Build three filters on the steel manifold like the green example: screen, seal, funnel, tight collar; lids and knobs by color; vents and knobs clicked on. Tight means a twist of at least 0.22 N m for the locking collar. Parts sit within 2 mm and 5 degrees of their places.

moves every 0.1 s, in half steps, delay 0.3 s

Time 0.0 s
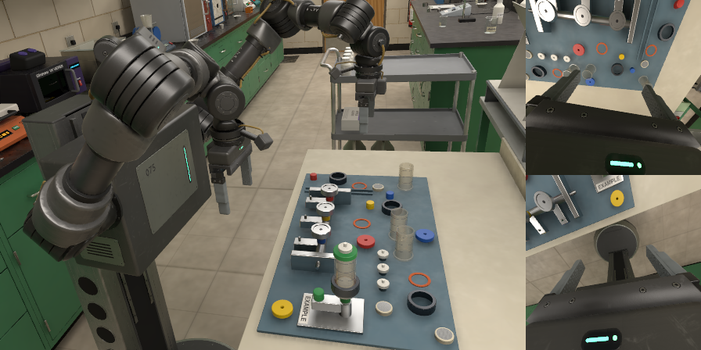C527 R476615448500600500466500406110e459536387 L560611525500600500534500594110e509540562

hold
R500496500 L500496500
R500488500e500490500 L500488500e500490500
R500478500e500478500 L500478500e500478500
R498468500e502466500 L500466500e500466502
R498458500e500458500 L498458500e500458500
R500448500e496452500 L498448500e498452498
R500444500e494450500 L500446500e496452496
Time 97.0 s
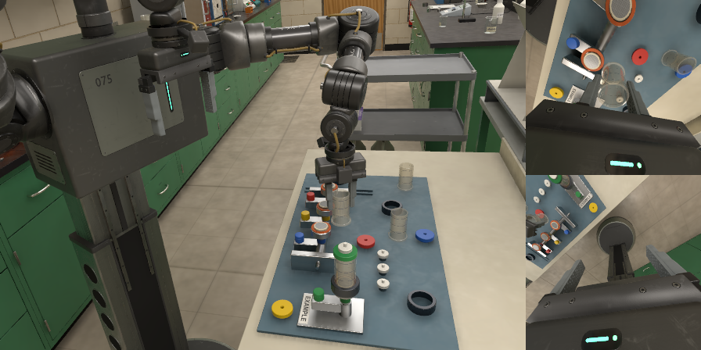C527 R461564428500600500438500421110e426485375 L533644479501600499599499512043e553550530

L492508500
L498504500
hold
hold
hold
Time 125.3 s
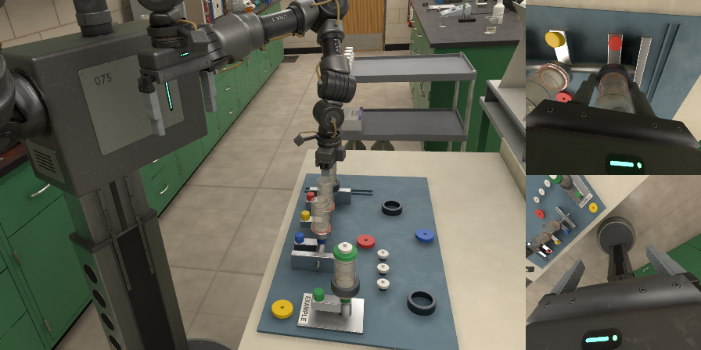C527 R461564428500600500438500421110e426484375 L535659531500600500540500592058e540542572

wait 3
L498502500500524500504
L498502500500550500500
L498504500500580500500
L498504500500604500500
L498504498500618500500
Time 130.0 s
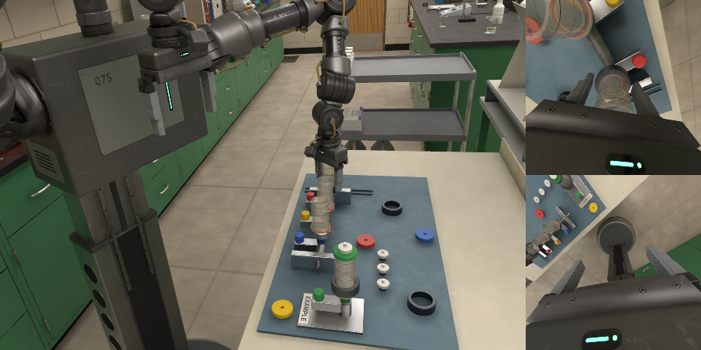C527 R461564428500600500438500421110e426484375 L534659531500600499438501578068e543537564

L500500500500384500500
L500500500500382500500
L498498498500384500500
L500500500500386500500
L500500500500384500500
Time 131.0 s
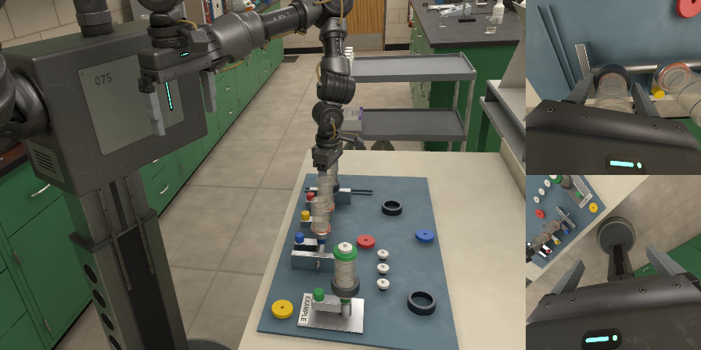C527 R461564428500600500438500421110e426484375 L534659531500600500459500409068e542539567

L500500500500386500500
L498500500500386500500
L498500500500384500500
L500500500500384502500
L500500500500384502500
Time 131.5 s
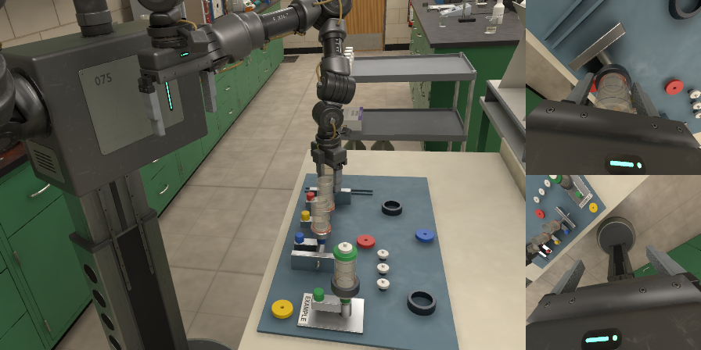C527 R461564428500600500438500421110e426484375 L534659531500600500558500419068e541540569

L500500498500384500500
L498500498500386500500
L498498500500390500500
L500498500500412500500
L500500500500438500500
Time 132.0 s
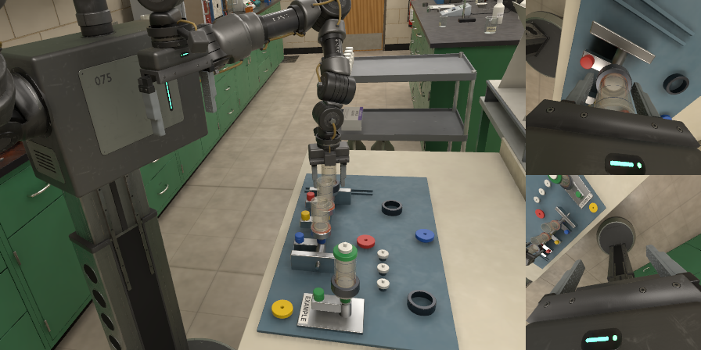C527 R461564428500600500438500421110e426484375 L534660531500600500600500509068e541541570

L500500500500468500500
hold
hold
L500500500500500500500
hold
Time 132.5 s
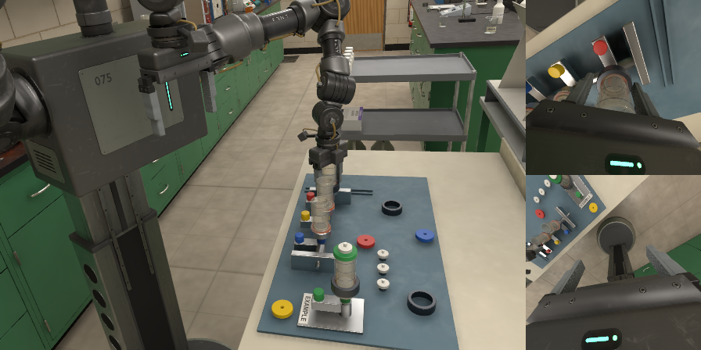C527 R461564428500600500438500421110e426484375 L534659531500600500578500562068e540542571

hold
L500500500500502500484
L500500500500508500500
L498500500500524500500
L498500498500546500500
L498500498500576500500
L498500498500602500500
L498500498500614500504
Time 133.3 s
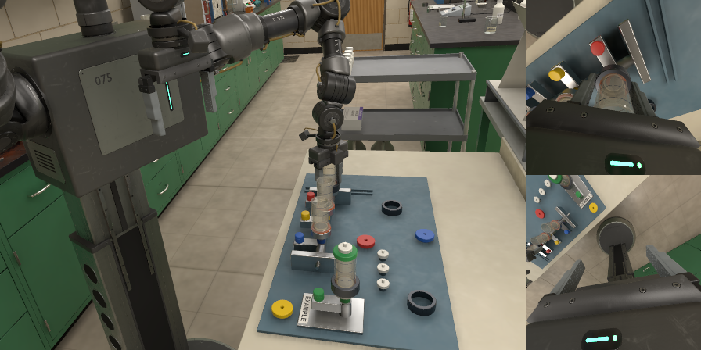C527 R461564428500600500438500421110e426484375 L534660531500600500585500553059e540542571

L498500498500616500500
L498500498500618500500
L498500498500618500500
L498500498500618500500
L498500498500618500500e502498496
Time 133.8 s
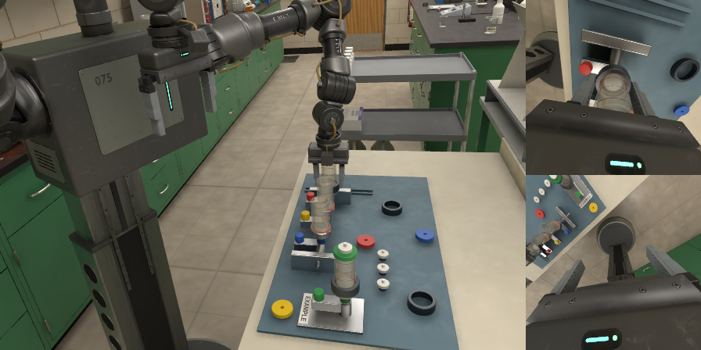C527 R461564428500600500438500421110e426484375 L534660531500600500594500465059e541541569

L498500498500618500500
L498500498500618500500
L498500498500616500500
L498500498500616500500
L498500498500618500500
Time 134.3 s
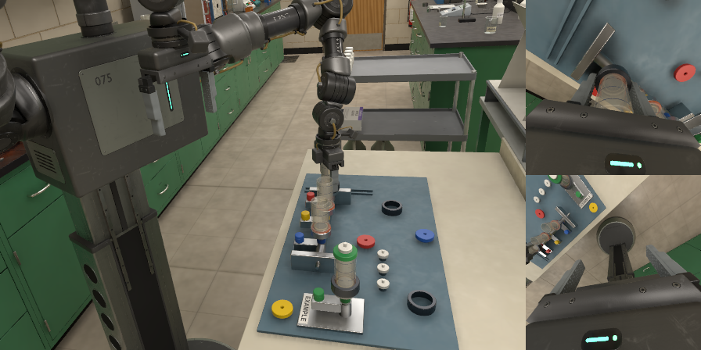C527 R461564428500600500438500421110e426484375 L534660531500600500516500401059e542540568

L498500498500616500500
L498500498500618500500
L498500498500618500500
L498500498500616500500
L498500498500616500500
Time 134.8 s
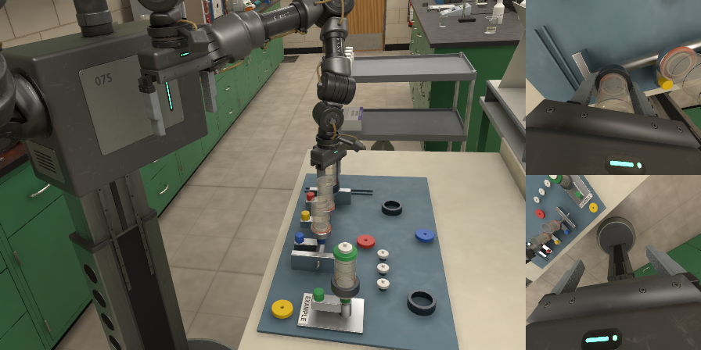C527 R461564428500600500438500421110e426484375 L534660531500600500423500436059e542539566

L498500498500618500500
L498500498500618500500
L498500498500616500500
L498498498500612500500
L498498498500588500500
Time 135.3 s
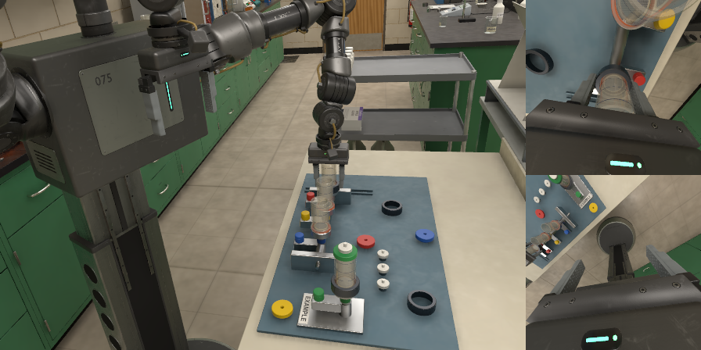C527 R461564428500600500438500421110e426484375 L534660531500600500406500534059e543537564

L498498498500562500500
L498498498500534500500
hold
hold
hold
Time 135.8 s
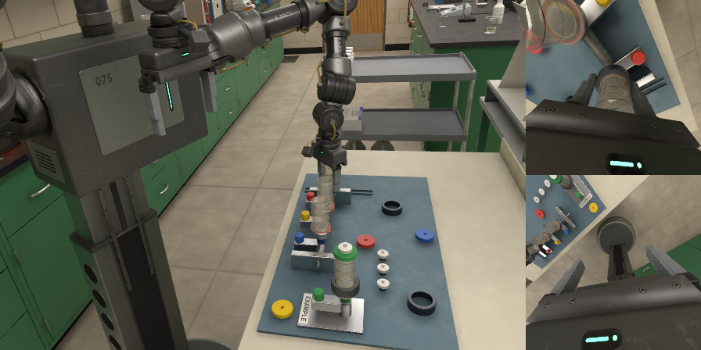C527 R462564428500600500438500421110e426484375 L534660531500600500456500590059e544536562

L498498498500498500510
L498498498500492500509
L498498498500474500500
L498500498500452500500
L500500500500422500500
L500500502500398500500
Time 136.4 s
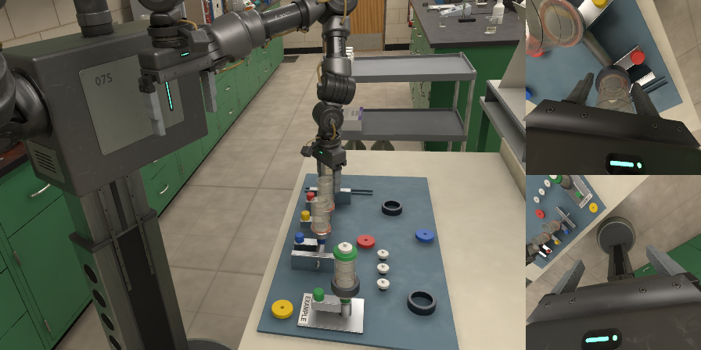C527 R461564428500600500438500421110e426484375 L534660531500600500455500589068e544536562

L500500502500384500500
L500500500500382500500
L500500498500382500500
L500500500500382500500
L500500500500382500500
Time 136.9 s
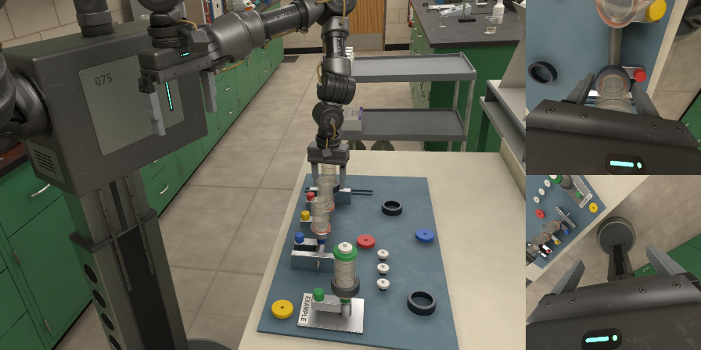C527 R461564428500600500438500421110e426484375 L534660531500600500404500529068e543537564

L500500500500384500500
L498500500500382500500
L498500500500382500500
L500498500500382500500
L500498500502382500500
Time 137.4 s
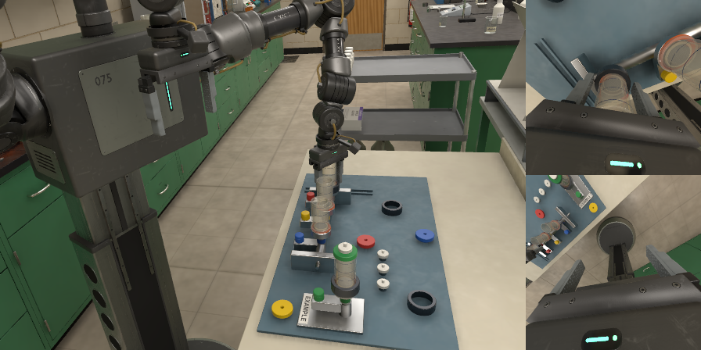C527 R461564428500600500438500421110e426484375 L534660531500600500428500431068e542539566

L500500500502382500500
L500500500500382500500
L500500500500382500500
L498500500500384500500
L498500500500384500500
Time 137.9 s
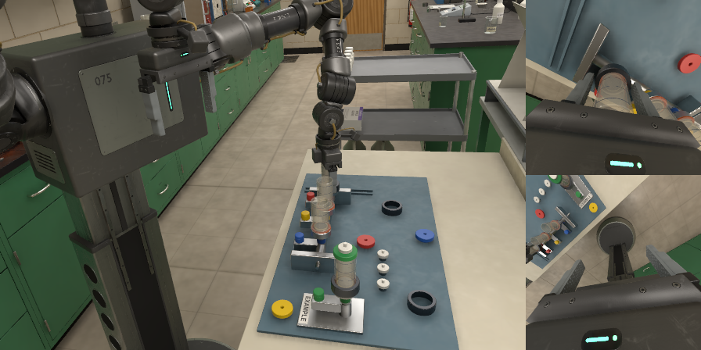C527 R461564428500600500438500421110e426484375 L534660531500600500525500403068e542540567

L500500500500382500500
L500500500500382500500
L500500500500382500500
L498500500500382500500
L500500500500388500500
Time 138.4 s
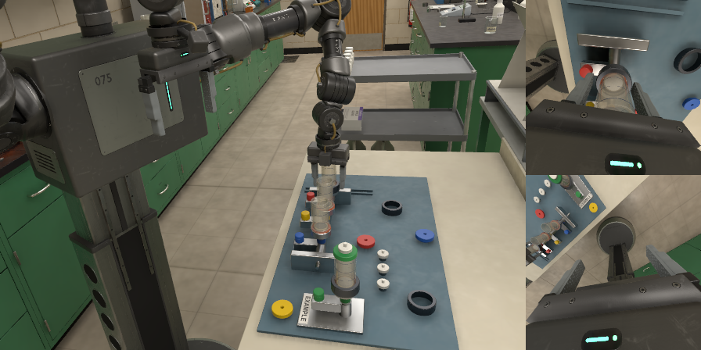C527 R461564428500600500438500421110e426484375 L534660531500600500596500473068e541541569

L500500498500412500500
L500498498500438500500
L500498500500468502500
hold
L500500500500498500500
